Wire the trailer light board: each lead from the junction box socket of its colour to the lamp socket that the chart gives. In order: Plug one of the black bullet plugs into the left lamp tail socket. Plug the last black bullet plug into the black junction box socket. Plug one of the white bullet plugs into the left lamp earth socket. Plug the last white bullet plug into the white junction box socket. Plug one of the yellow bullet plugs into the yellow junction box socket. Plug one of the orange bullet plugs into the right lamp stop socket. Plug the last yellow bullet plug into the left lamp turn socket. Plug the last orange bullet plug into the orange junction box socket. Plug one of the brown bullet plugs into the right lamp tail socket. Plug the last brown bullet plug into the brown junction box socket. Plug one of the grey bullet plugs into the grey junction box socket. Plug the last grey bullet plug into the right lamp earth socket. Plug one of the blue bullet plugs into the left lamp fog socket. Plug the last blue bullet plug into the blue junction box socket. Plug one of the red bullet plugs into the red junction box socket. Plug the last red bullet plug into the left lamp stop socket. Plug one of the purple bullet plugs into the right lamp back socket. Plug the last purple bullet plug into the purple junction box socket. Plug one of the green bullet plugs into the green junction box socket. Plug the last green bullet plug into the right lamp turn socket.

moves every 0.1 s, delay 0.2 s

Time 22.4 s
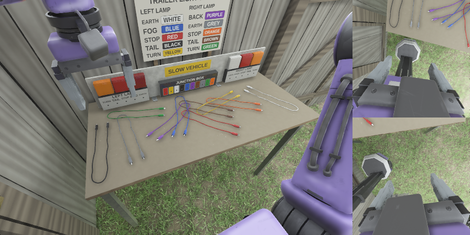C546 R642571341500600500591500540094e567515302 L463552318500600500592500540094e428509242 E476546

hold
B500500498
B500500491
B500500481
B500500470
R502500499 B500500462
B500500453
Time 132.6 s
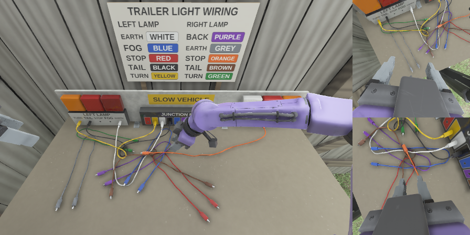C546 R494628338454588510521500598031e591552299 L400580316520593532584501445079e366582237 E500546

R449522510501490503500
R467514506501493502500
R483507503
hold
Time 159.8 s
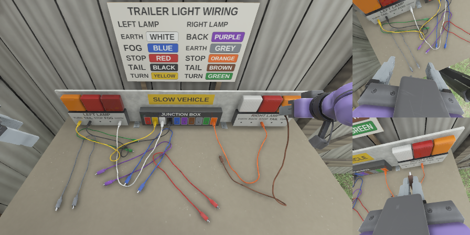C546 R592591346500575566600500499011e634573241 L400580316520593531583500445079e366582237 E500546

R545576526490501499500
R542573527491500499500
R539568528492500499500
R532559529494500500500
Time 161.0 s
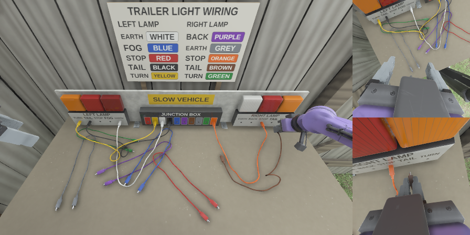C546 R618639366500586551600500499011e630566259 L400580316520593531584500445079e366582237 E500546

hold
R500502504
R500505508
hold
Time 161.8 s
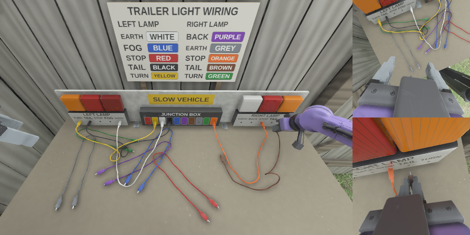C546 R618640368501586550600500498011e629565262 L400580316520593531583500445079e366582237 E500546

hold
R500500505
R500500509
R500499512
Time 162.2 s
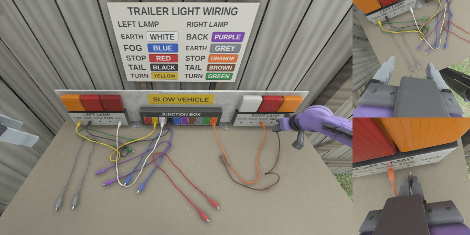C546 R618640369501586550600500498011e629565262 L400580316520593531583500445079e366582237 E500546

R500500513
R500499514501500500500
R501500516502500500500
R500500518503499500500
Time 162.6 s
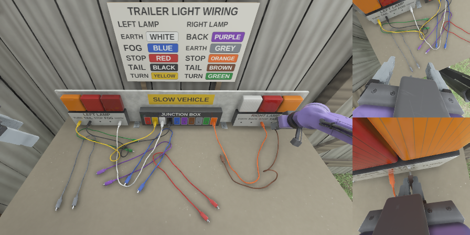C546 R618640372501586550600500498011e627564266 L400580316520593531583500445079e366582237 E500546

R501500519504500500500
R501500518
R501500514
R500500508501500500500 L500501504
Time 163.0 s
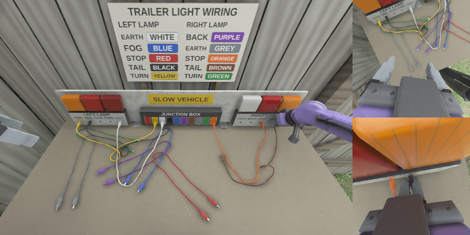C546 R618640377500586551600500499011e626564271 L400580316520593532584500445079e366582238 E500546

R500500502500500500500
R500500501
hold
R499500501 L500501501
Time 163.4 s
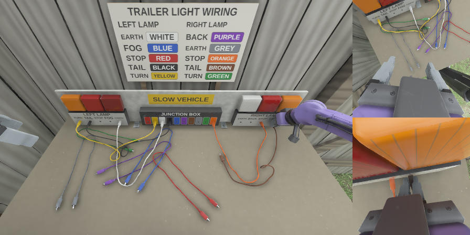C546 R618640376500587550600500499011e625564271 L400580316520593532583500445079e366582237 E500546

R500500501501500500500 L501501501
hold
hold
R499500502500500500512
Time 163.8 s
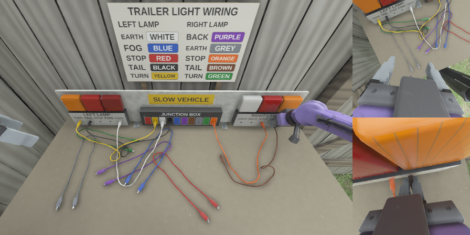C546 R618640375501586550600500499011e626564270 L400580316520593531584500445079e366582237 E500546

hold
R500500501
hold
R501495497
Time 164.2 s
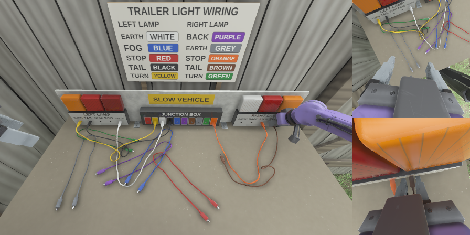C546 R618640376501586550600500499023e626563269 L400580315520593531583500445079e366582237 E500546

R500487492
R495479485e510501479
R485474476500499500500
R469477469500497500503
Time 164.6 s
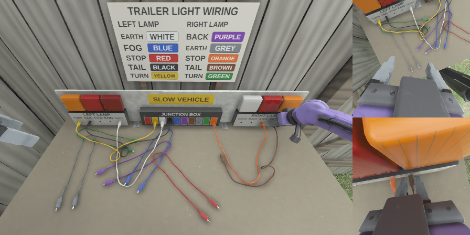C546 R618638374501586550600500499023e626563268 L400580315520593531583500445079e366582237 E500546

R451485463500495500500
R436495461500494500503
R428501459500494500500
R425503459499494500500
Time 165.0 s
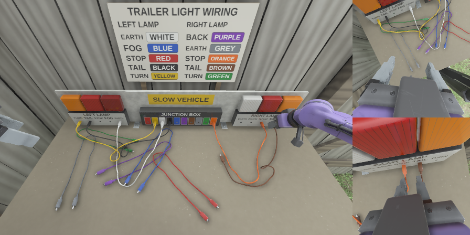C546 R608631365499586551600500502028e630564259 L400580316520593531583500445079e366582237 E500546

R425504459499494500500
R425506458499494500500
R425509459500493501500e494494515
R426512460500493501503e491492523
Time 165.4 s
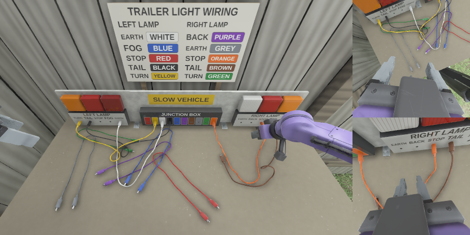C546 R584632352496586550600499508028e631565256 L400580316520593531583500445079e366582237 E500546

R429516461499493501500e486490531
R439516466
R453514473499496500500
R470509482
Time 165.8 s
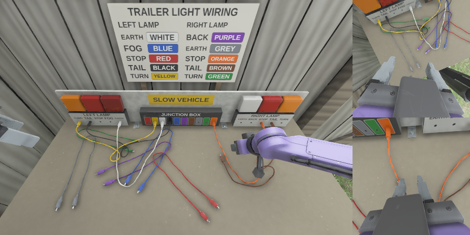C546 R561636339493586550599500515031e629562262 L400581315520593531583500445079e366582237 E500546

R485505491500498500500
hold
R499501499
hold
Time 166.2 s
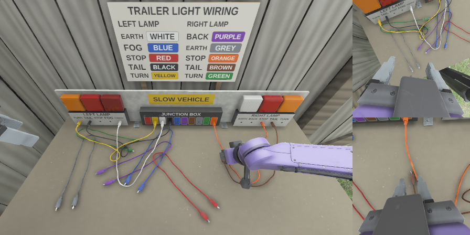C546 R551639333492587549598499518031e624559270 L400580315520593531584500445079e366582237 E500546

hold
R500506501
R500513502500500500496
R500523504500501500500
R500529505
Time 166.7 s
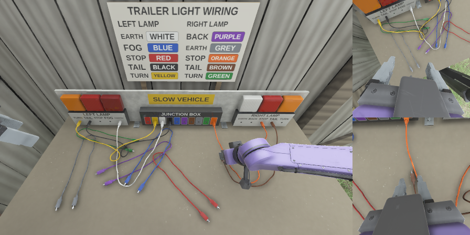C546 R551639333491586549598500518031e624559271 L400580315520593531583500445079e366582237 E500546

R500528505
R500523504
R500514502
R501506501500501501473
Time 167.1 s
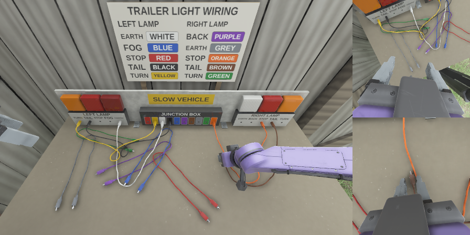C546 R551647335492587549598499517027e622561275 L400580315520593531584500445079e366582237 E500546

R500502500
R500502500 L500500501
R499502500500500500500
R499500500
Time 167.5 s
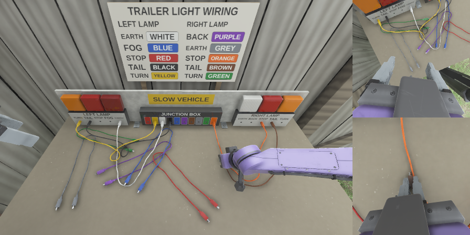C546 R551650336492586550599500517012e621562277 L400580316520593532583500445079e366582237 E500546

R499493500
R498482501
R493468506500501500500e500488497
R486458512500502500500
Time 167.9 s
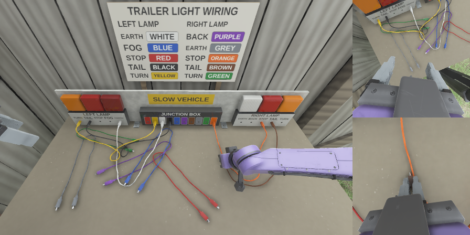C546 R551650335492586550599499517012e621562276 L400580316520593531583500445079e366582237 E500546

R472459523500505500500
R460466535500507500500
R448479544500508500500
R443490549500509500500e435485552
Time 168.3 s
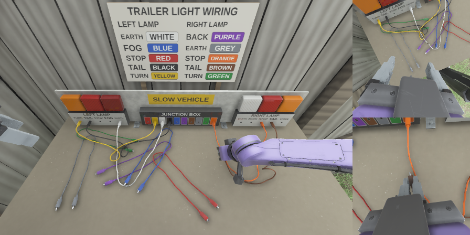C546 R547639339493586550599500515012e619557278 L400580316520593532583500445079e366582237 E500546

R444500549500509500500e434497548
R450507547500508501500
R462512543501506501500
R474515539501504501500
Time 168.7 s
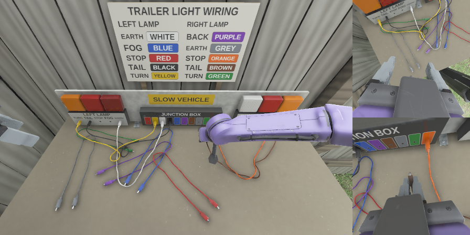C546 R530634353499587550600499505012e600550294 L400580316520593531584500445079e366582237 E500546

R486515531
R494512522
R499508513
hold
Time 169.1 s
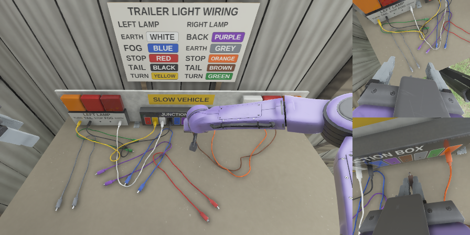C546 R520638367501587550600500499012e585554302 L400580316520593531584500445079e366582237 E500546

hold
hold
hold
hold
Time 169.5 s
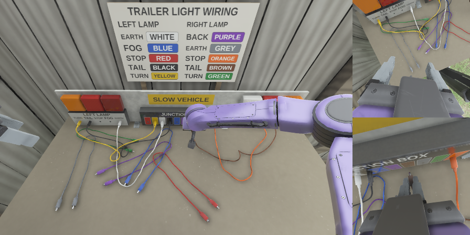C546 R519640370501586550600500499012e583556303 L400580316520593531583500445079e366582237 E500546

R501500504
R501499509e499506502
R500499513499500500500
R500499514
R500500515500500500500
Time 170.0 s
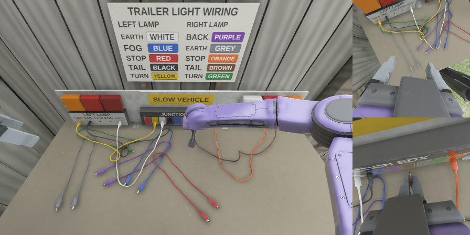C546 R519640371501587550600500499012e583556304 L400580316520593531584500445079e366582237 E500546

R500500516502500500500
R500500519503500500500
R501500522504500500500
R501500522
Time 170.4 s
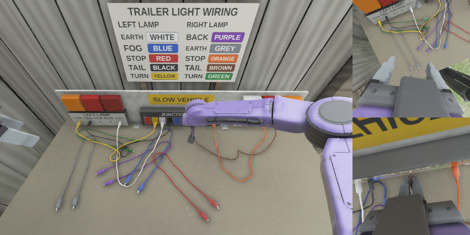C546 R519640376501587549600500499012e582558305 L400580316520593532583500445079e366582237 E500546

R501501517
R501501508502500500500
R501501501500500500500
R501500500
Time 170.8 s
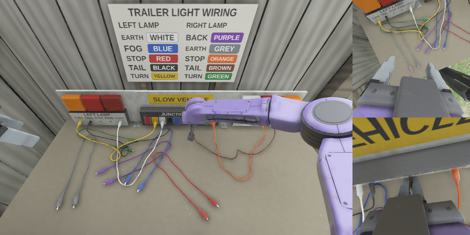C546 R519640379501587550600500499012e580559307 L400580316520593532583501445079e366582239 E500546

hold
hold
hold
hold
